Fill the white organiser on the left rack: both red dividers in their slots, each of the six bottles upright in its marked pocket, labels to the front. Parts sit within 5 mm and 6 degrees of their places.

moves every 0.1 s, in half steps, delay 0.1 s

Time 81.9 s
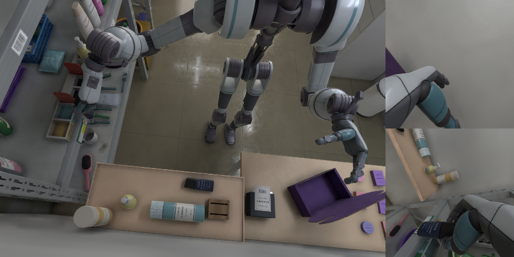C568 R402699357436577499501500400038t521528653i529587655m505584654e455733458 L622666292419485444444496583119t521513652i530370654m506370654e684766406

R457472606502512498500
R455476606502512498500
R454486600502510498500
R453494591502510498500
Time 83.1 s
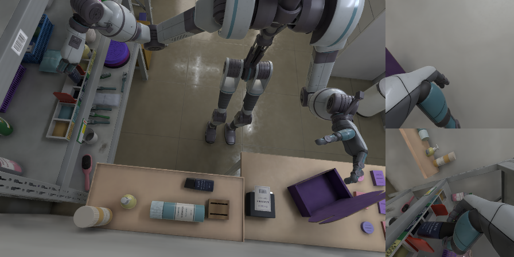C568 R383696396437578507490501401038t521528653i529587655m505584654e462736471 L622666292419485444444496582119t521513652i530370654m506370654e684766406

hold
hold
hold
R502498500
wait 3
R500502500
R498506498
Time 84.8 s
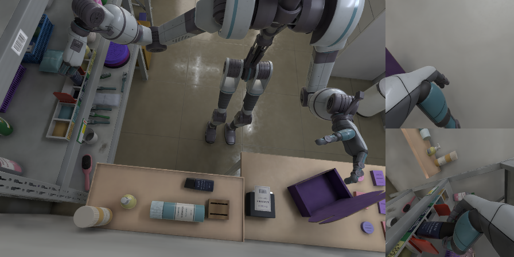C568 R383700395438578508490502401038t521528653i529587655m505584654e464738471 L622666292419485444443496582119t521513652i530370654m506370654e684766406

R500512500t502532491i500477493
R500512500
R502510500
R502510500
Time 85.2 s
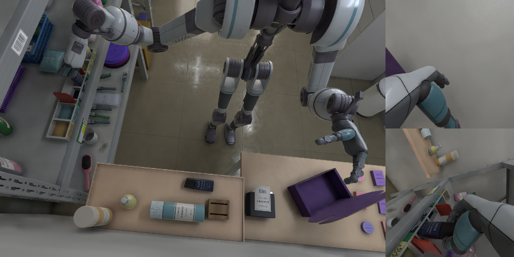C568 R383703395438578508490502401038t521528653i530587655m505584654e466740471 L622666292419485444443496582119t521513652i530370654m506370654e684766406

R500512500
R500512500
R500512500
R500510500
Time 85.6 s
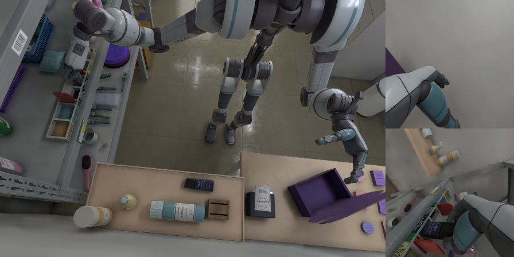C568 R383705395438578508490502401038t521528653i530586655m505584654e467741472 L622666292419485444444496582119t521513652i530370654m506370654e684766406

hold
hold
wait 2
Rt502520496i499487497m501494499
Rt500503500i500498500m500499500
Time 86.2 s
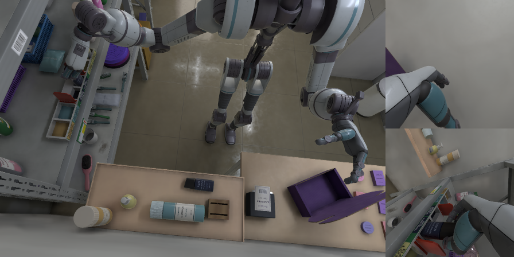C568 R383706395438578508490501401038t520527653i530586654m505584654e468741472 L623666292419485444444496582119t521513652i530370654m506370654e684766406

Rt500499500i500501500m500501500
hold
Ri500501500m500501500
Rt500500499i500501500m500501500
Rt501497500i500504500m500504500
Rt501494500i500509500m500510500
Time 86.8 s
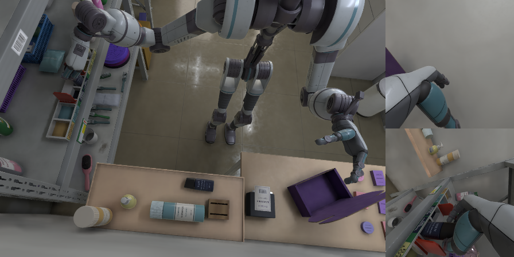C568 R383706396438578508490502401043t520524653i530588655m505586654e468741472 L622666292419485444444496582119t521513652i530370654m506370654e684766406

Rt502493500i500509500m500510500
Rt501496500i500505500
Rt502498500i500501500
hold
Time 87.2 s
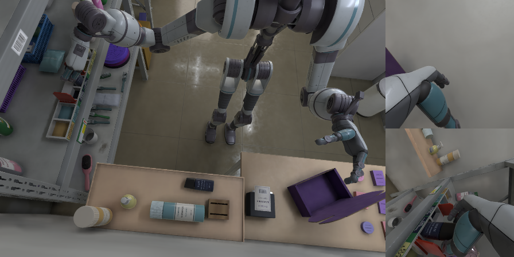C568 R383706395438578508490502401057t520519653i530597655m505596654e468741472 L622666292419485444443496582119t521513652i530370654m506370654e684766406

R504496499
R513486498
R525474494
R543466487t500501500
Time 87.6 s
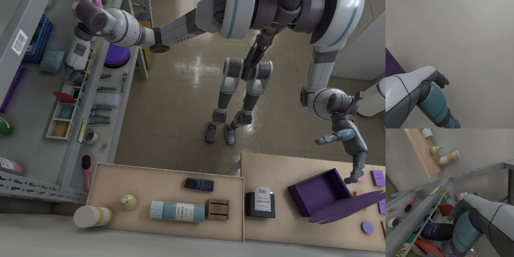C568 R384704395438578508490502401058t522518653i530597655m505597654e468741472 L622666292419485444444496582119t521513652i530370654m506370654e684766406

R556470471498500498500t499498500i500503500m500503500
R562484448497500495500t499494500i500506500m500506500
R562498426495500493500t499492500i500508500m500508500
R556510410494500487500t500494500
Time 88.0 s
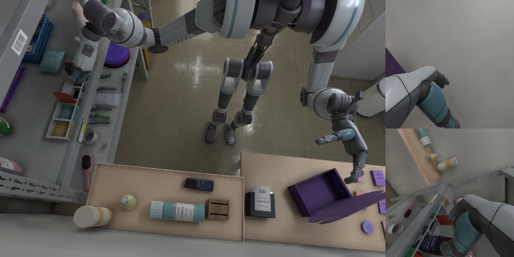C568 R396699388439579507490500401065t521515653i530601655m505601654e466740470 L623666292419485444443496582119t521513652i530370654m506370654e684766406

R551516403491500482500
R548516403489500480500
R546516402489500480500
R544516402490498478500e489504435
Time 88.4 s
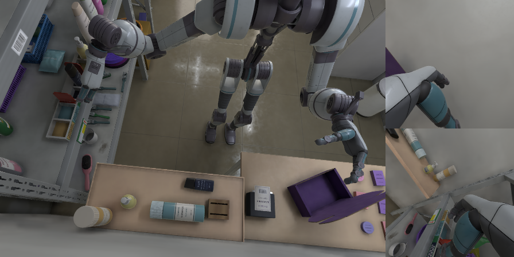C568 R407703368449586503489496401073t521511653i530605655m505605654e462740461 L622666292419485444443496582119t521513652i530370654m506370654e684766406

R542516400490498478500
R540514397490498478500
R540516397490498478500
R538516397492498476500
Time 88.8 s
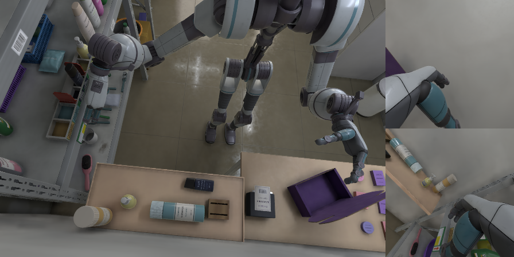C568 R416706347463593497488492401074t521511653i530605655m505605654e460740447 L622666292419485444443496582119t521513652i530370654m506370654e684766406

R538514397492500476500
R538512397494500479500e499498425
R536514397494500479500
R536514397496500477500
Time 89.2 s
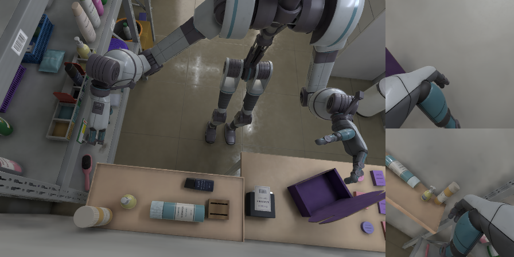C568 R425709326478597493487490401074t521511653i530605655m505605654e458738433 L622666292419485444443496582119t521513652i530370654m506370654e684766406

R534514396496500477500
R533516394496500477500
R533516394498500475500e517494414
R533516394498502475500e522494410
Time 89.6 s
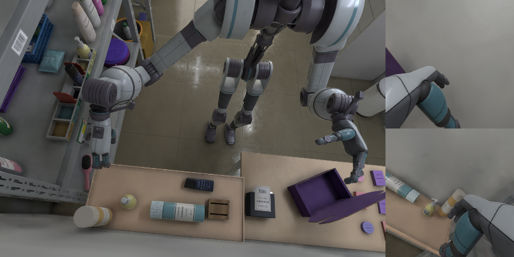C568 R433712305494600492484491402074t521511653i530605655m505605654e458736417 L622666292419485444443496582119t521513652i530370654m506370654e684766406

R533518394498502475500e523492413
R531524394500502478500e527492415
R529526395500502478500
R526534401500504478500
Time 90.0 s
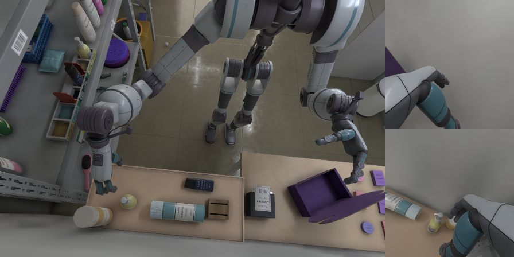C568 R440716284511599494482496402074t521511653i530605655m505605654e463734399 L622666292419485444443496582119t521513652i530370654m506370654e684767406

R521546412501504480500
R514556431501502484500
R510558453500502490500
R504554474
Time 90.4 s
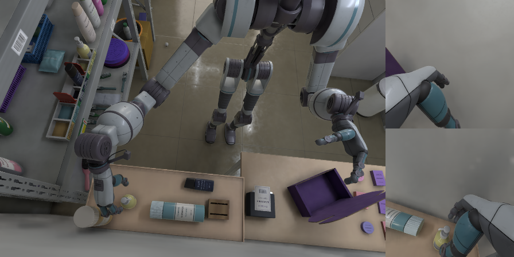C568 R445725267524597495480500402074t521511653i530605655m505605654e469732386 L623667292419485444443496582119t521513652i530370654m506370654e684766406

R502540490
hold
R500506500498500500500
hold
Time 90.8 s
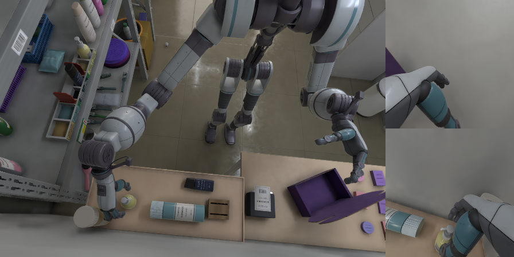C568 R446732265525597495479500402074t521511653i530605655m505605654e471734385 L622666292419485444443496582119t521513652i530370654m506370654e684766406

hold
hold
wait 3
R500502502
hold
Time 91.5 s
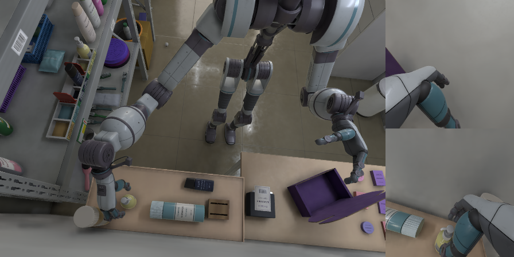C568 R446732265525597494479500402074t521511653i530605655m505605654e471735386 L622666292419485444444496582119t521513652i530370654m506370654e684766406

hold
hold
R500514500500502500500
R500528498
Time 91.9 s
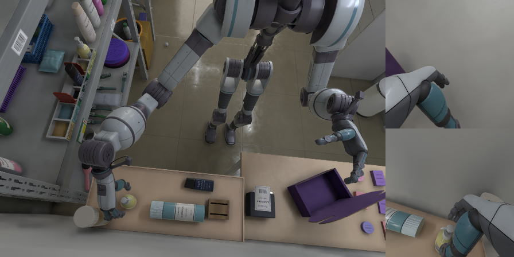C568 R446732265525597494479500402074t521511653i530605655m505605654e471735386 L622666292419485444444496582119t521513652i530370654m506370654e684766406

R500542498502502500500
R500546498
R500548500500502500500
R500546500
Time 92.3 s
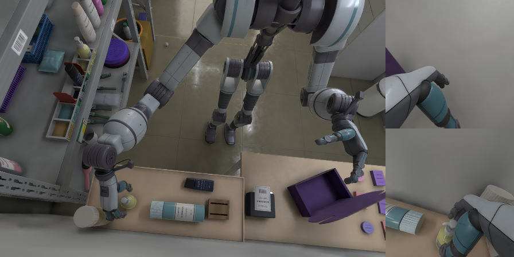C568 R446741265525597495478500402074t521511653i530605655m505605654e473737388 L622666292419485444444496582119t521513652i530370654m506370654e684766406

R500534500
R500522500
R500512500
hold
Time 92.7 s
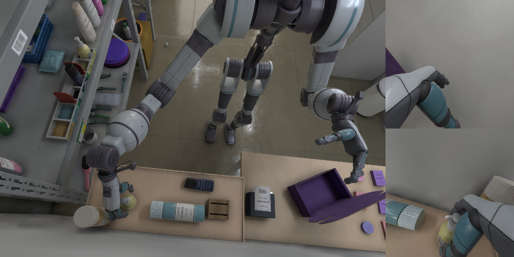C568 R446747265525597494478500403074t521511653i530605655m505605654e474740390 L622666292419485444444496582119t521513652i530370654m506370654e684766406

hold
Rt500504500i500498500m500498500
Rt500507500i500495500m500495500
hold
Rt500505500i500495500m500495500
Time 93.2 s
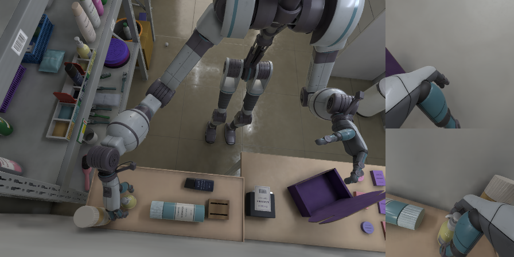C568 R446747265525597494478500403069t521514653i530603655m505603654e475740390 L622666292419485444444496582119t521513652i530370654m506370654e684766406

Rt500504500i500495500m500495500
Ri500495500m500495500
Rt500503500i500495500m500495500
Rt500503500i500495500m500495500
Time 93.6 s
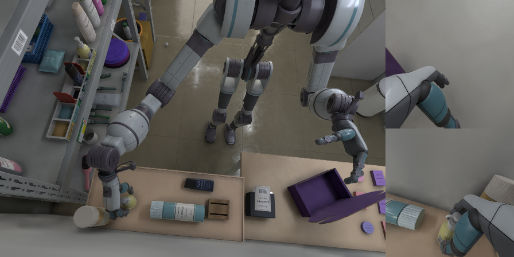C568 R446747265525597494478500403057t522520653i530597655m505597654e475740390 L622666292419485444444496582119t521513652i530370654m506370654e684766406

Rt500504500i500495500m500495500
Rt500504500i500495500m500495500
Rt500499500i500499500m500495500
Rt500503500i500497500m500499500
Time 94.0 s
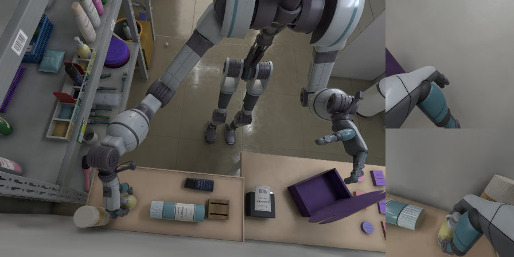C568 R446747265525597494478500403049t522522653i530591655m505591654e475740390 L622666292419485444444496582119t521513652i530370654m506370654e684766406

Rt500510499i499494499m501498499
Rt501518497i499490498m501497499
Rt501519497i499489498m500496499
R500494500t501519496i500487497m500493498
R500486500t501518497
R500474500
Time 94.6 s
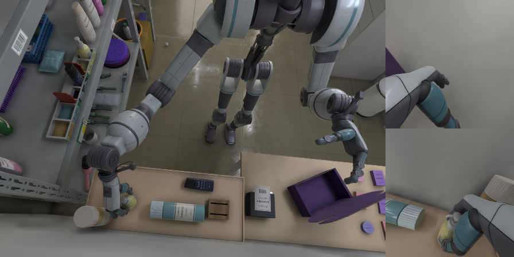C568 R446747265525597494478500403046t521524653i530590655m506590654e475740390 L622666292419485444443496582119t521513652i530370654m506370654e684766406

R500468500
R500464500e498490487
R500468500
R500480500
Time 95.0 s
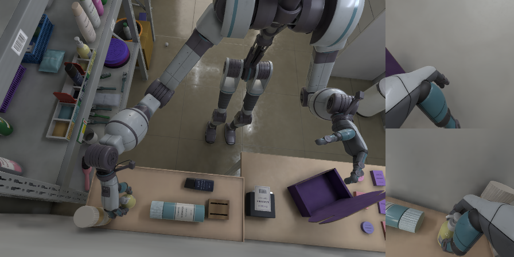C568 R446742265525597494477500403046t521523653i530590655m506590654e474738388 L622666292419485444443496582119t521513652i530370654m506370654e684766406

hold
hold
hold
hold
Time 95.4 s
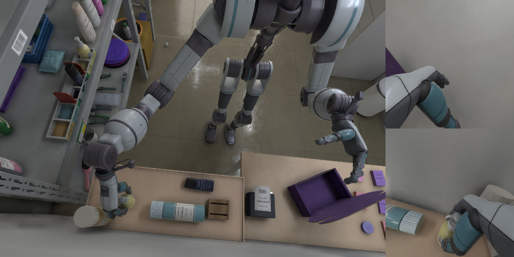C568 R446740265525597494477500403046t521523653i530590654m506590654e474738388 L622666292419485444444496582119t521513652i530370654m506370654e684766406

hold
R495492517
R489484537500502500500
R481480562498506500500
R476478579496512499500
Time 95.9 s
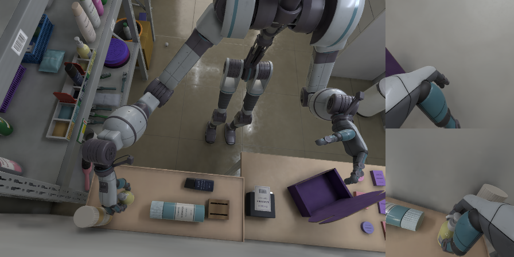C568 R444738270525597494477500403046t521523653i530590654m506590654e473738390 L622667292419485444444496582119t521513652i530370654m506370654e684766406

R469482598496520499500
R467482606494526497500
R468482612494528497500e514540580
R472480613494528497500
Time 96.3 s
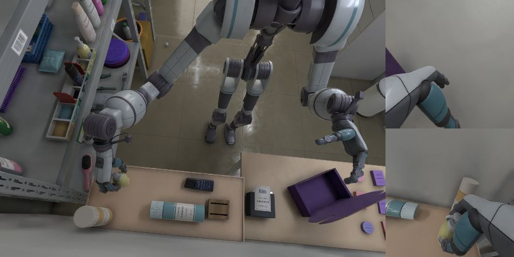C568 R438734289524596486462496407046t521523653i530590654m506590654e471744405 L622666292419485444444496583119t521513652i530370654m506370654e684766406

R474480613496528497500
R476480614496530497500
R476478614497530495500
R478474614499528496500
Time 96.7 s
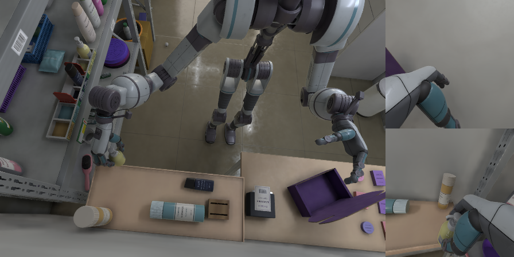C568 R432730311522595477444493418046t521523653i530590654m506590654e476752420 L622666292419485444444496583119t521513652i530370654m506370654e684766406

R480474612499528496500
R482472613501528496500e522518547
R485470611501526496500e519514540
R485468611501526496500
